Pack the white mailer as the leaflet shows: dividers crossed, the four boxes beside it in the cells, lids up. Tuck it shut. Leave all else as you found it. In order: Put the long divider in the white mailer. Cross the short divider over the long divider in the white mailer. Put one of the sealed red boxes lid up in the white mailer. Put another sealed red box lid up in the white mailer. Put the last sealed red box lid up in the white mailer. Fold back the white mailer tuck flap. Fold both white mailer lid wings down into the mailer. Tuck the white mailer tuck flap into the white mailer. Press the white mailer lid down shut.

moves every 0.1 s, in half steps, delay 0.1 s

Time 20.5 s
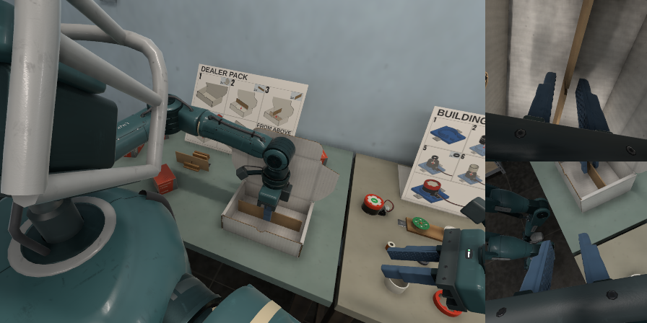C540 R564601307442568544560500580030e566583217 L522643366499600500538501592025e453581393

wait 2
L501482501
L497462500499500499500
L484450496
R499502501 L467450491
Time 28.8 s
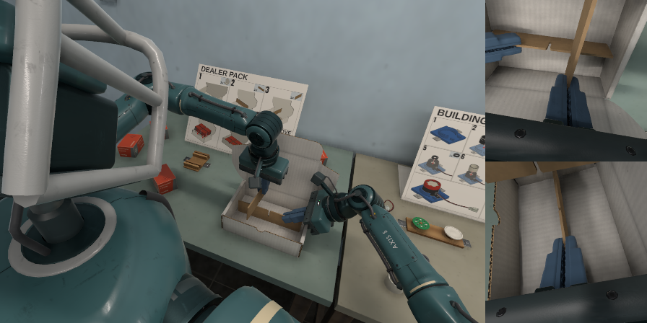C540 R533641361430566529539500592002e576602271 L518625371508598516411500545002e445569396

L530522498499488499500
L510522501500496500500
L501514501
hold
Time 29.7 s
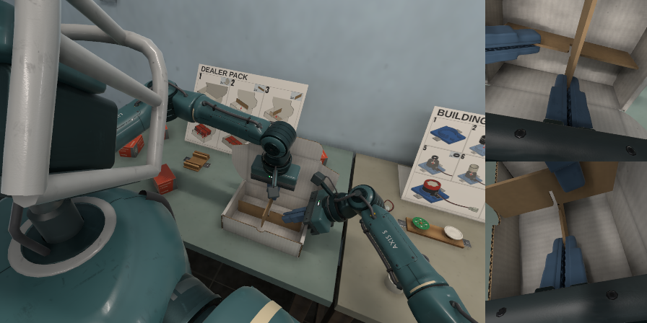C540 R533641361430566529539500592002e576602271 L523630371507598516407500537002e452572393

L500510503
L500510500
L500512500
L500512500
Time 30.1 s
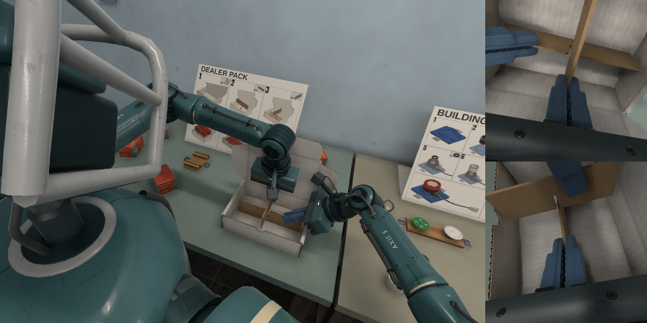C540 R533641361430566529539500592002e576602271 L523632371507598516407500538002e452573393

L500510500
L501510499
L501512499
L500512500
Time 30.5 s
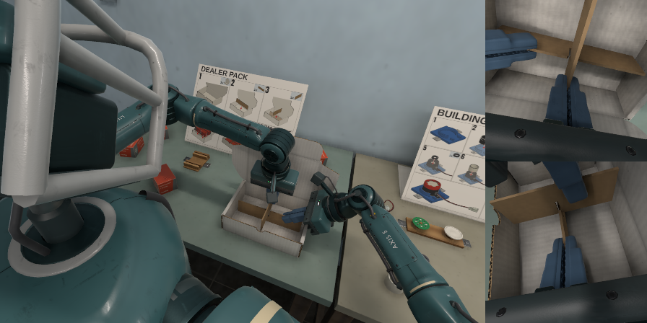C540 R533641361430566529539500592002e576602271 L523634371507598516407500538002e452574393

L500510500
L500510500
L500512500
L500512500
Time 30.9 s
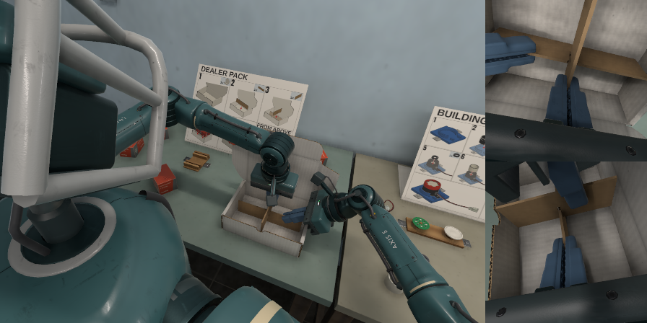C540 R533641361430566529539500592002e576602271 L524637371507598516407500538002e452576393

L500510500
L499510499
L500512500
L500512500
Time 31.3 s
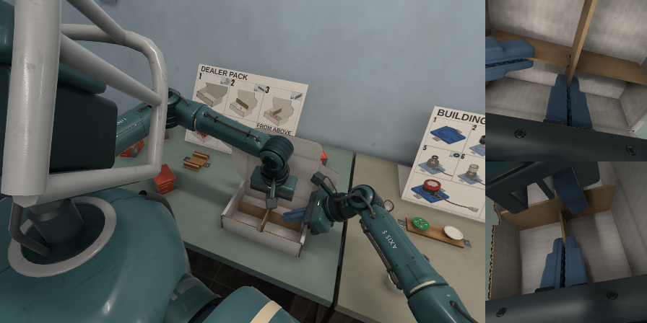C540 R533641361430566529539500592002e576602271 L524639371507598516407500538002e452577393

L500512500
L500510500
L499510499e500500500
L497512500e500498500
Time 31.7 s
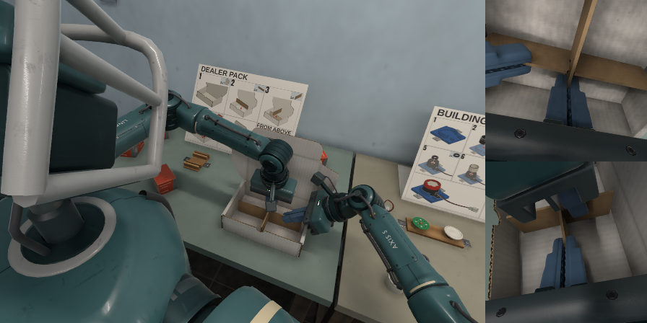C540 R533641361430566529539500592002e576602271 L524642371507598516407500538002e452579393

L499512501
L500510500
R500500500 L500500500
hold
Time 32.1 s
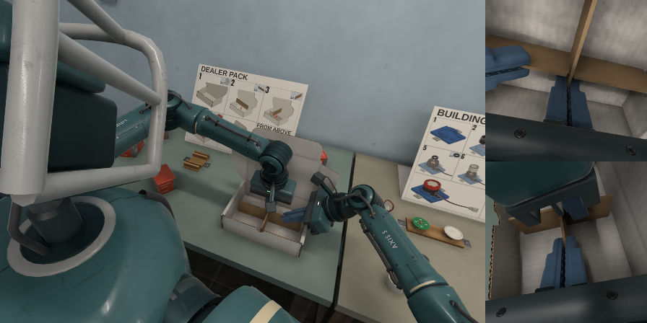C540 R532641361430566529539500592002e576602271 L524643371507599515407500538002e452579393

L500498500
hold
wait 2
R500500500500500500518 L500500500500500500518
hold
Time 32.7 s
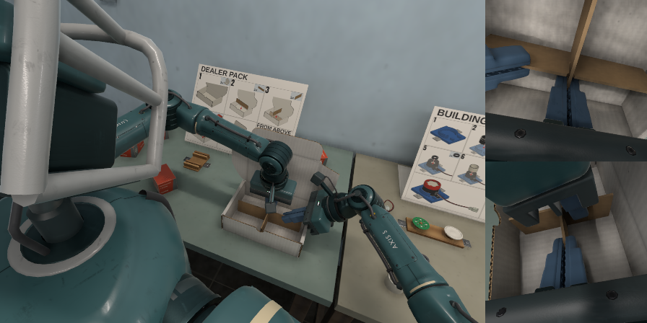C540 R532641361430566529539500592004e576602271 L523643371507598516407500538005e452578393

hold
hold
hold
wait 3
R514484494500500500505 L500480500500500500540
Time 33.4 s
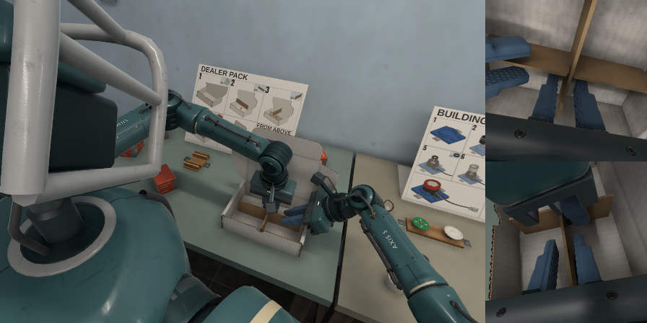C540 R532641361430566529539500592020e576602271 L523643371507598516407500538020e452578393

R531466488 L500458500500502500540
R546452481500502500500 L497440500500504500540
R558446478499504499500 L489432500500508500540
R567452473496514496500 L455444501500512500540
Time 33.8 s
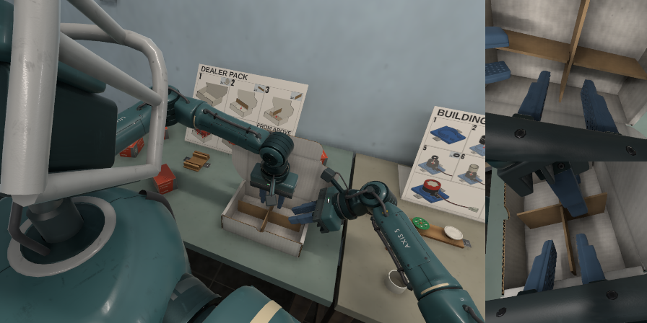C540 R540633358431566530540500592025e577598266 L523633371507598516408500540047e450573394

R572460472496524493500 L419466503500514500540
R570472470494530492500 L401486502500514500540e414484537
R570478473493534490500 L395496502500512500536
R569484477491534492500 L394500501500512503500
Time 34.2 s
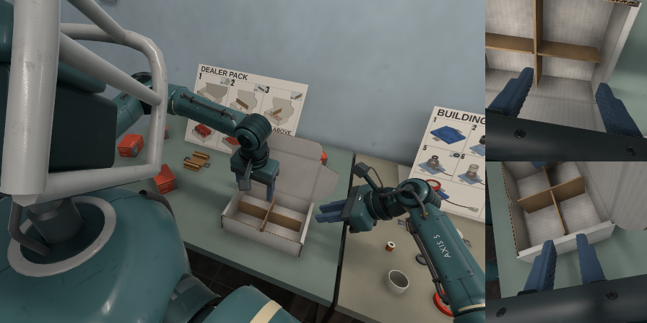C540 R554626353439570538553501585025e578594258 L508626371510598516413501548078e438570400

R566486483493534493500 L393498502500512503500
R563490489493534493500 L395498505499512501500
R562490496493534493500 L396500511499514501500
R562492502491534495500 L397502523499514501500
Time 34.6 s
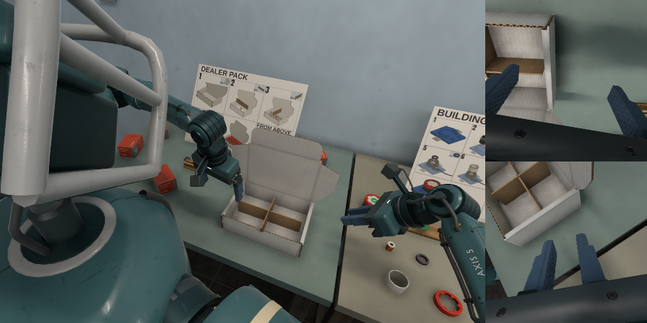C540 R568623348454575548574502568025e578590250 L485626372511598515417501556105e417570405

R561496506490534496500 L403502537499514501500e371510490
R560498510491534497500 L411502553499514501500
R557500513491536497500 L418500565501514501500
R557500516491536497500e503488517 L430502579501514501500
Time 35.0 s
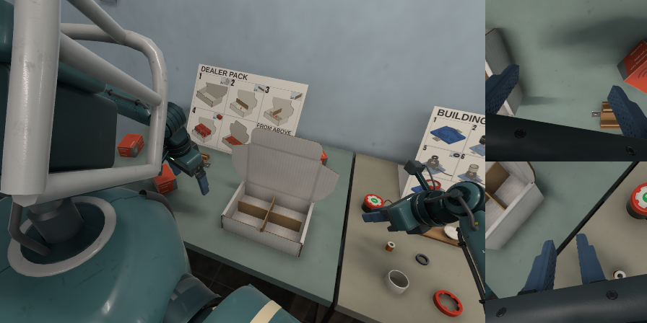C540 R582621349470580552589503546025e578588249 L464626380513598513424501565105e389573403

R557500519491534497500e503482520 L440502586501512501500
R557502519491534497500e502488521 L445502589500512503500
R557502519491536497500 L448502592499512501500
R556502517490536499500 L448502592500512500500
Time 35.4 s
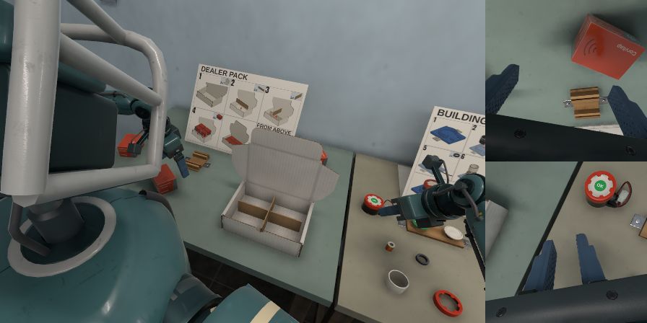C540 R594621353485583553598504521025e579586254 L450626398514598512431500573105e368578394

R556500517491534497500 L447502593503512500500
R557500516491534497500 L447502593501512501500
R557502516491536497500 L450502593501514501500
R557500516491536497500 L450502593501514501500
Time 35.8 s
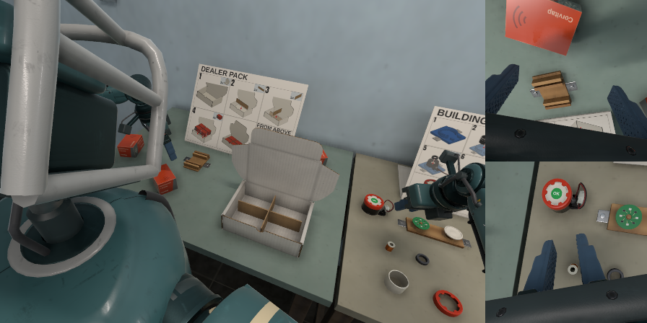C540 R607622357500587549600504494025e579584261 L439626418515598511438501579105e360581389

R554500516491534497500 L450500590500512500500
R550500515491532497500 L450500590500512500500
R543500510493526499500 L450502590503512500500
R526500505496516499500 L450502593503512500500e519490512
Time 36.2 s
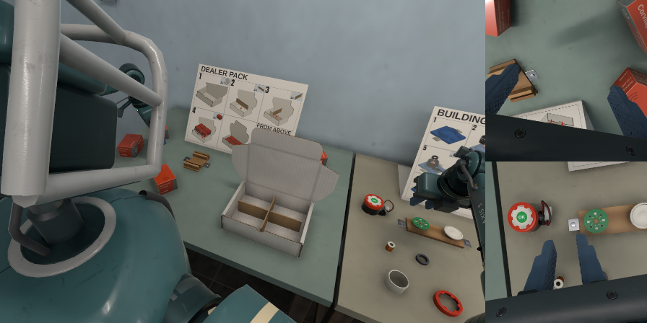C540 R618622360513590542595501468025e578582271 L427626438516598509446501584105e359582388

L450500590501512501500
R501500501 L452498587501512501500
L455502582501512501500
L466500567503510500500
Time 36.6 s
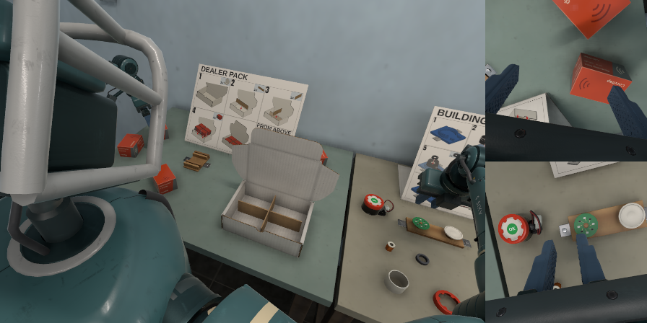C540 R622622361516591539592500462025e577581274 L416627458517598508454501589105e365581392

L476500546501506501500
L488500524501504501500
hold
hold
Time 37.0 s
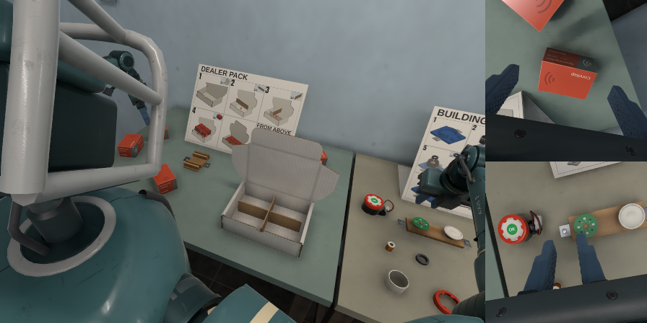C540 R622622361516591539592500462025e577581274 L410627468518598507460501591105e371580396

hold
L513514510
L527532518
L532544519
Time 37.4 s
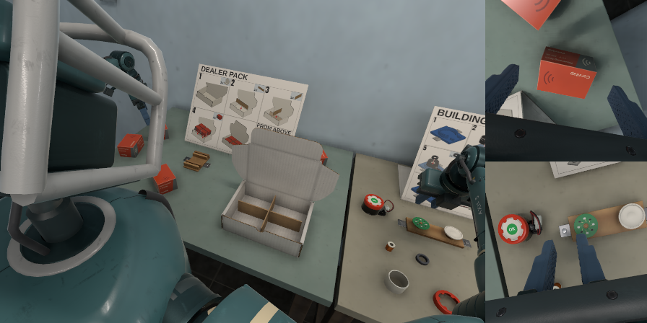C540 R622622361516591539592500462025e577581274 L411628469517598508459500591105e372580397

L524544515500502500500
L514540508
L506532503
L501518501
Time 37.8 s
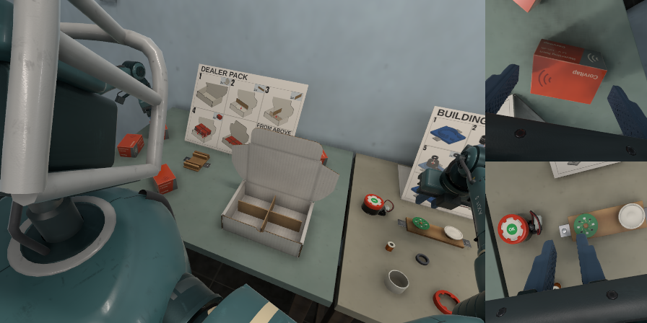C540 R622622361516591539592500462025e577581274 L416637472517598507460500592105e377583400

hold
L500500500
hold
L500500500500500500474
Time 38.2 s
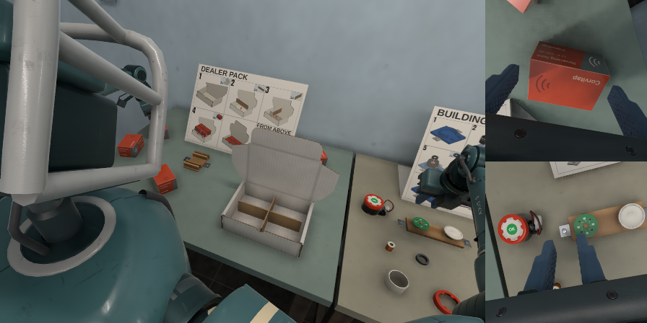C540 R622622361516591539592500462025e577581274 L417640473517598507460500592105e378584400

hold
hold
hold
hold
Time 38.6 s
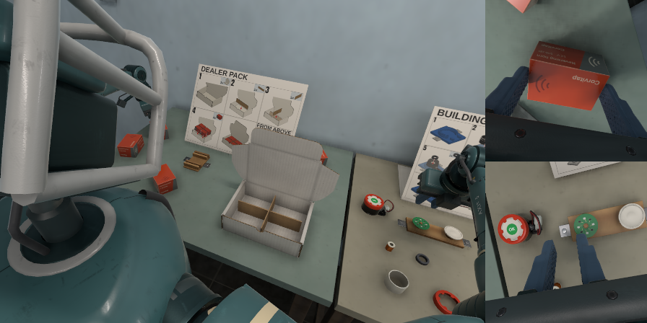C540 R622622361516591539592500462025e577581274 L417640473518598507460500592083e378584400

hold
hold
L500502500500500500495
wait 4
L500480500500498500500
L503458494500496500500
L519454471501492499500e477480489
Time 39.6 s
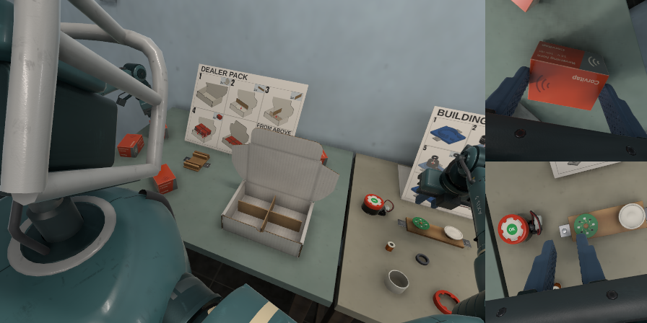C540 R622622361516591539592500462025e577581274 L417637472517598507459500591082e378584400

L537464441500490500500e463482481
L548474421500488500500
L553480413500488500500
L556484410499488499500
